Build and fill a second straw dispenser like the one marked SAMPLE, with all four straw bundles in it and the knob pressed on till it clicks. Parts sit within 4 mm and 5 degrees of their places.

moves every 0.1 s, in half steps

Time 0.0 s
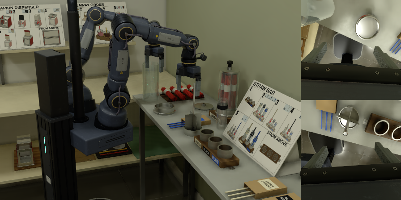C519 R541642689500600500563500422110e470563662 L503641785500600500563500422110e426568787

R498498500 L498498500
B500500496
B502501485
B504503471
B506504457
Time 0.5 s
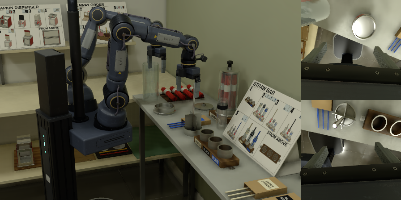C519 R539643683500600500558500419110e468563661 L507641781500600500558500419110e429568787

B507505444
B508506436
B509507427
R496498501 B510507424
B510506425
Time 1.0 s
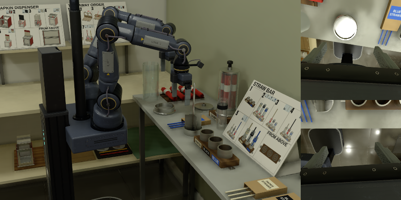C519 R529642658500600500536500407110e455563655 L522641762500600500536500407110e447568787

B509506428
B508506434
B507505443
B506504457
L498500502 B504503469
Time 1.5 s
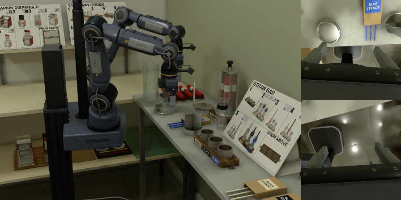C519 R516642641500600500516500401110e442563653 L531641743500600500516500401110e464568783

B502501485
hold
hold
hold
R511492527500500500460 L501508529498486502460
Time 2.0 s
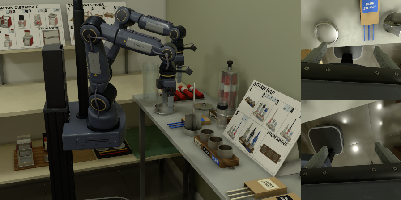C519 R515642640500600500515500401110e440563652 L531641742500600500516500401110e466568782

R527486552500500500460 L501520557495472503460
R539480573500500500460 L505530582491460504460
R547476582 L507532593489452504500
R550474591500498500460 L505534601489448506460
R552476591500498498460 L505534601491448506460
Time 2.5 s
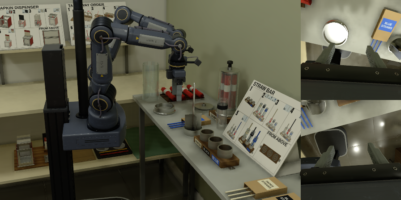C519 R527637660499600500516500401070e449564650 L533650765497600491553494416066e463568791

R550476589500500498460 L506536599491450506473
R550476589500500500473 L506536599491450506500
R552476591 L505538603491448506500
R552478589 L503536600491450504500
R551478585500498498500 L504536596491450504500
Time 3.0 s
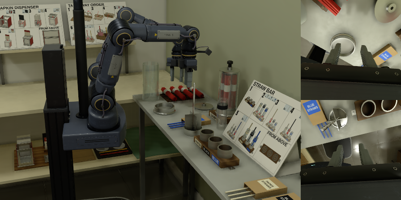C519 R541631683499600500516500401036e467567653 L535660791498598481586492449046e464570800

R547478584 L504536598491450506500
R539480571 L506536599491448506500
R529486552 L504534598491450504500
R513492527 L504534596491450504500
L504536598491448506500
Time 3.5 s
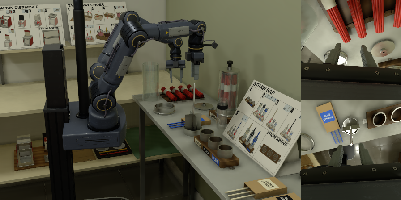C519 R549628697500600500516500401036e480570660 L536669817504596472600495494046e468575808

R498498500 L504536594491450506500
L505532593491452504500
L505528582491458504500
L502522562493468503500
L500512533498482502500
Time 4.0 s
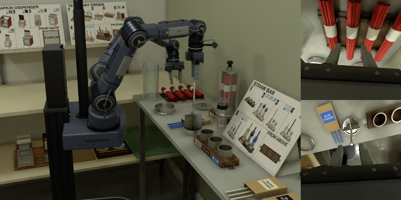C519 R549628697500600500516500401036e480570660 L538677837510594467595500530046e474584817

hold
hold
hold
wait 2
R498498498 L498496498
R496498497 L499496496
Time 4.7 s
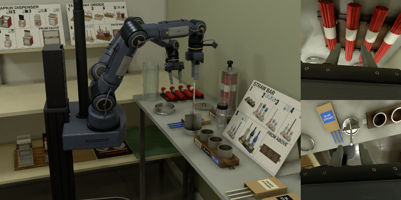C519 R549628697500600500516500401036e480570660 L538677838511594468595500531046e474584818

R496498497
hold
hold
R498524498
R496550497
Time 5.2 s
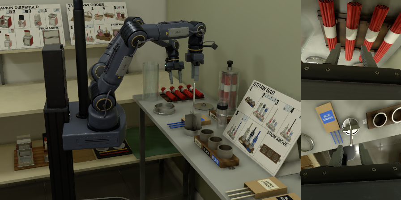C519 R549631697500600500516500401036e480570659 L538677837511594468595500531046e474584818

R496562497
R496556497
R498542498
R498530498
R498514500
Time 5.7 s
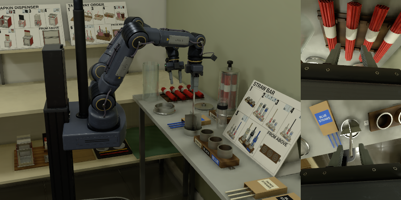C519 R549643697500600500516500401036e481571659 L538677837510594468595500531046e474584818

R498504500
hold
hold
R498498498500500500464
hold
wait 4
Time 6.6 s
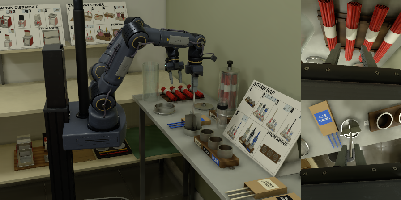C519 R549643697500600500516500401009e481571659 L538677837511594468595500531046e474584818

hold
hold
R498482500
R498454500
R494426509
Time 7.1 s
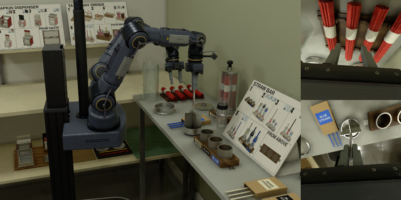C519 R549639697500600500516500401008e481570659 L538677837510594468595500531046e474584818

R487408524
R479404545
R472418562500498498500
R465434579
R459450588
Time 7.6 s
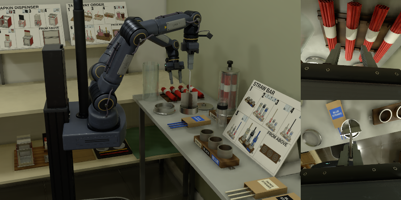C519 R543617710500600499517499401008e480569665 L538677837511594468595500531046e474584818

R458468594
R455484597502498500500
R454498601
R455508599e520506545
R455516599
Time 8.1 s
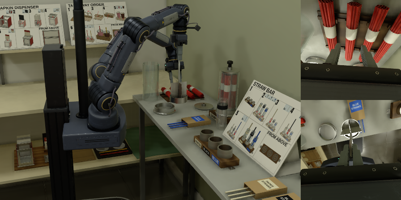C519 R532614735500600500518500402008e483569676 L538677837511594468595500531046e474584818

R455522597
R457528596
R458534592500498500500
R459538588
R462542584
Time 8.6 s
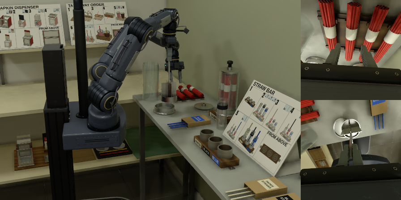C519 R521623761500600499519499402008e486571691 L538677837511594468595500531046e474584818

R472542564
R481544537
R490532512
R496514501
hold
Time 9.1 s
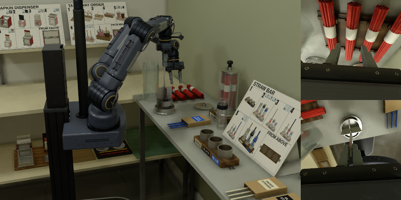C519 R517632771500600500519500402008e487574698 L538677837511594468595500531046e474584818

hold
hold
R499512496
R499526494
R499528494
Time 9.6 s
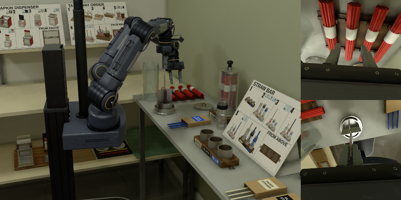C519 R517636770500600500519500402008e488574698 L538677837511594468595500531046e474584818

R499522496
R496516497
R496510497
R496504497
R498500498
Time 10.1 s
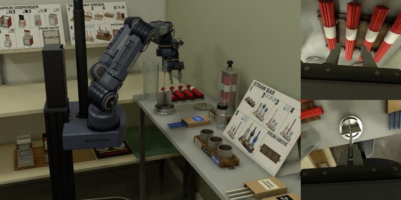C519 R517640770500600500519500402008e488574698 L538677837511594468595500531046e474584818

hold
hold
R498500498500498500522
hold
hold
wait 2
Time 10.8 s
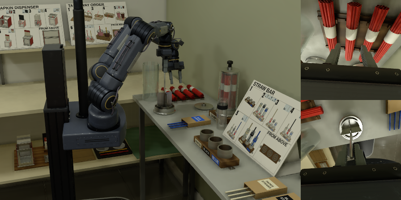C519 R517640770500600500520500402023e489574698 L538677837511594468595500531046e474584818

hold
hold
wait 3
R498466498
R499434494
R506416477
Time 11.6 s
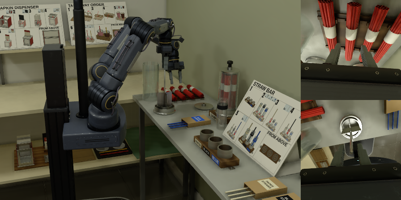C519 R517633770500600500520500402030e487574698 L538677837510594468595500531046e474584818

R517414454e495492471
R528426428
R537442411
R539464402
R542480398
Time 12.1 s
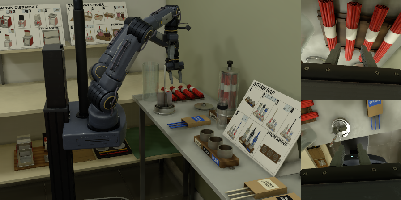C519 R525617752500600500520500402030e485570686 L538677837511594468595500531046e474584818

R542500396
R542516398
R540530398
R539536402
R539540402
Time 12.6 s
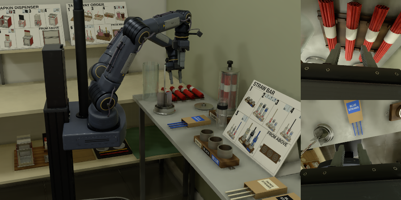C519 R535620729500600500520500402030e482569670 L538677837510594468595500531046e474584818

R540540400
R540540400
R540542400500502498500
R536542405
R537544403
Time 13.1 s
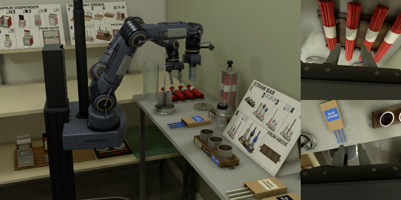C519 R547633701500600500519500402030e480570660 L538677837511594468595500531046e474584818

R535546403
R535546401
R533546402e518520471
R533548404
R533550404
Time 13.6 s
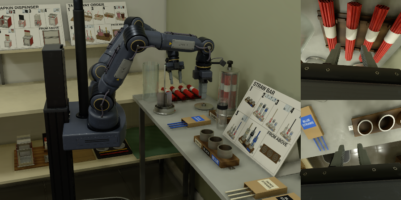C519 R557645675500600500519500402030e483574653 L538677837511594468595500531046e474584818

R530548408
R525540421
R518532440
R508516467
hold
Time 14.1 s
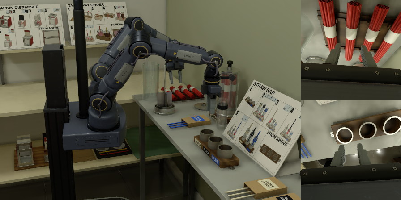C519 R563655658500600500519500402030e487578648 L538677837510594468595500531046e474584818

hold
hold
hold
hold
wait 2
L493522515
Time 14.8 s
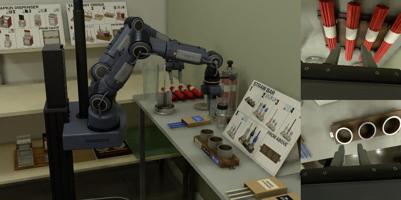C519 R563655658501600500519500402030e487578648 L538677837511594468595500531046e474584818

L489544526
L491556517
L498554498
L500544488
L500530490
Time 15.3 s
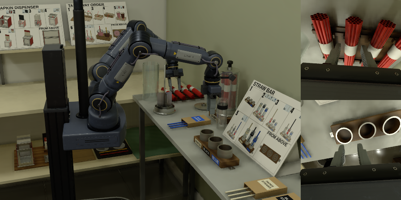C519 R563655658500600500519500402030e487578648 L537690839510594467595500531046e478590821

L499514494
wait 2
L498498500
hold
L498498500500500500460
L498498500500500500460
L498498500500500500460
hold
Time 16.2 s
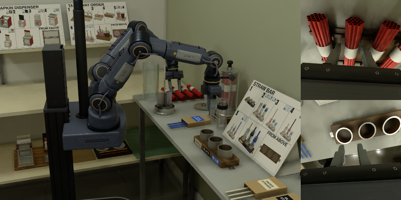C519 R563655658500600500519500402030e487578648 L537692839510594468595500531040e479590821

L498498500500500500461
hold
hold
hold
L498482500
L498452498
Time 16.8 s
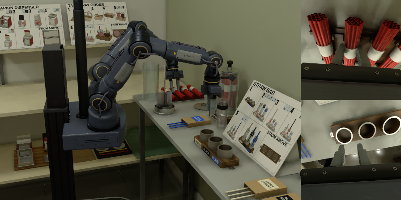C519 R563655658500600500519500402030e487578648 L537691839510594468595500531029e478590821

R498498500 L496424487507498503500
L489408471522496512500
L482402458535496521500
L475402450540496526500
L471410450541498522500
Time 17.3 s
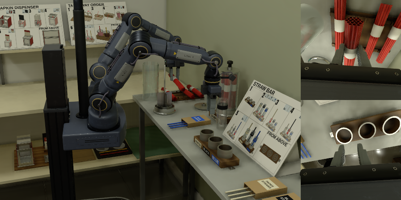C519 R563655658500600500519500402030e487578648 L534668831499599488594505535029e471576805

L469416451541504512500
L467424451542512502500
L465430450544520492500
L465436450545526486500
L463440450546530484500
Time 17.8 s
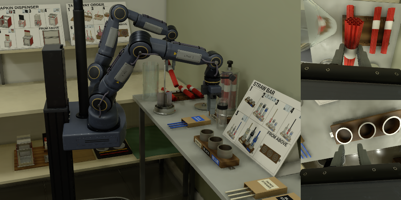C519 R563655658500600500519500402030e487578648 L526649818502596527597492523029e452564792

L461442446546530484500
L464446442543530486500
L468450441543528488500
L472454442545528488500
L477460441548526493500
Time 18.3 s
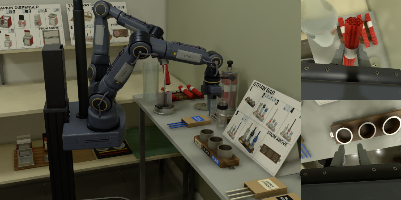C519 R563655658500600500519500402030e487578648 L518635803525577559597477489029e434560793

L480466445549524501500
L485472448548522505500
L488474447549522507500
L492476446549522507500
L500478447546522507500
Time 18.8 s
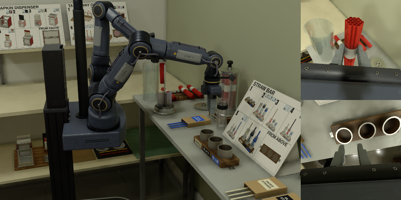C519 R563655658500600500519500402030e487578648 L514627788538546580592491461029e437559779

L513484452534516504500
L525492464518508501500
L531506475
L526522483
L514538488
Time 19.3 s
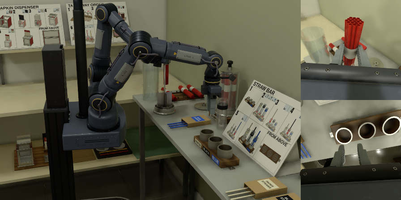C519 R563655657501600500519500402030e487578648 L521627779544533584589500454029e443561765

L505546495
L498540500
L495520503
hold
hold
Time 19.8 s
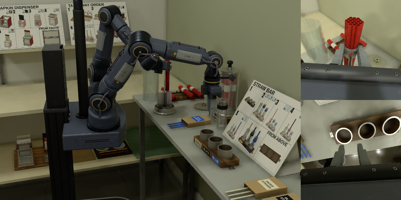C519 R563655657500600500519500402030e487578648 L521635778544534583589500453029e446563760

hold
hold
hold
L497498504
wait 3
L496522499
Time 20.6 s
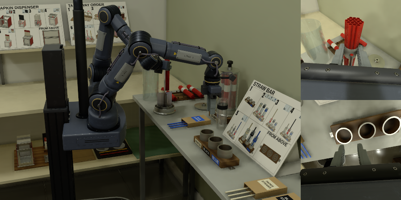C519 R563655657500600500519500402030e487578648 L521635778544534583589500454029e446563761

L494546497498500500500
L493560497
L493562497498500502500
L494562497
L496556499
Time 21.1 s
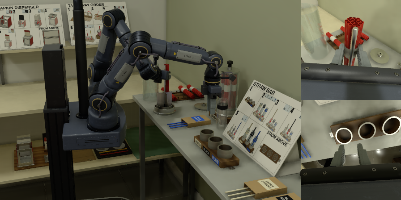C519 R563655657501600500519500402030e487578648 L520649777544534583589500454029e453567751

L498550502
L497544504500500500500
L497538504
L498530502
L498516500
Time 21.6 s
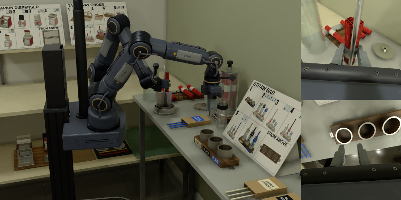C519 R563655657501600500519500402030e487578648 L520660777543534584589500454029e459573744

hold
L500510502
hold
L500496502
L501430504
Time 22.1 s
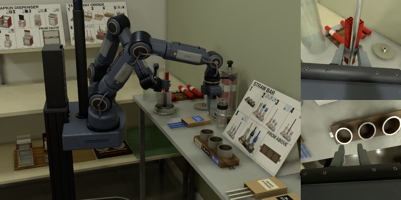C519 R563655657500600500519500402030e487578648 L521659777543534583589501454029e459573744

L501368504
L493412503
L492504500
L498554498502500500500
L498558498
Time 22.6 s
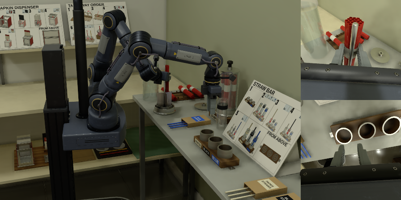C519 R563655657500600500519500402030e487578648 L521649777544534583589500454029e453567751

L496550501
L495542503
L497538504500500500500
L500530502
L498516500
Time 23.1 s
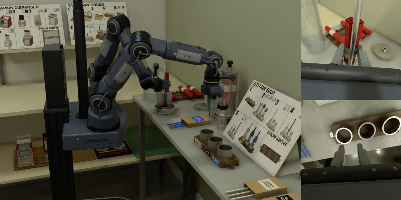C519 R563655657501600500519500402030e487578648 L520660777543533584589500454029e458573743

hold
L500510502
hold
L500508502498500502518
L498504502
L498502502
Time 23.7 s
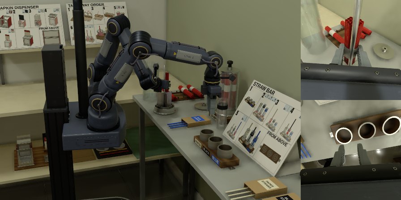C519 R563655657500600500519500402030e487578648 L520660777543533584589500454029e459573743

L498500502
L498498502498500500500
hold
hold
hold
